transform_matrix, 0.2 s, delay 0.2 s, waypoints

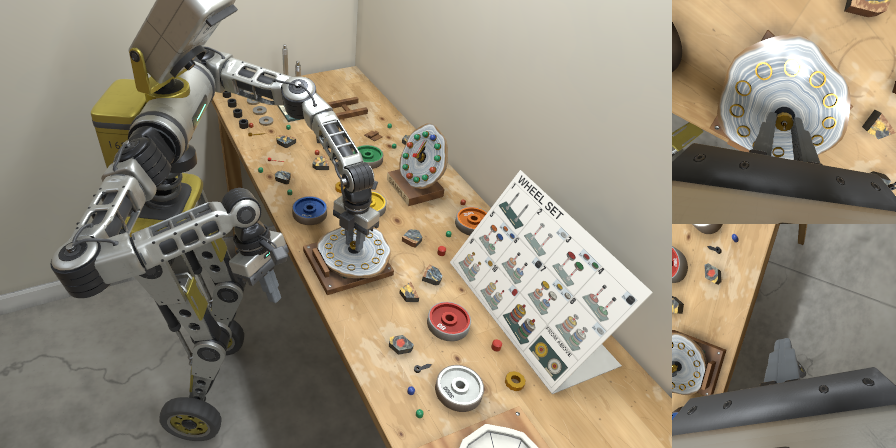R 356 -413 202, 26 -14 -96, -48 -88 0, 0. L 500 -97 67, 0 0 -100, 80 -60 0, 23. Base. Camera 541 -1175 1088, -6 74 -66, 99 10 2
right matrix: 0.838 -0.478 0.262 0.356 -0.458 -0.878 -0.138 -0.413 0.296 -0.004 -0.955 0.202; gripper: 0.000
left matrix: 0.597 0.802 0.000 0.500 0.802 -0.597 0.001 -0.097 0.001 -0.001 -1.000 0.067; gripper: 0.023
base: 0.000 0.000 0.000

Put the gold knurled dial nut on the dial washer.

right matrix: 0.838 -0.478 0.262 0.356 -0.458 -0.878 -0.138 -0.412 0.296 -0.004 -0.955 0.203; gripper: 0.001
left matrix: 0.739 0.673 0.001 0.500 0.673 -0.739 0.009 -0.097 0.007 -0.006 -1.000 0.061; gripper: 0.019
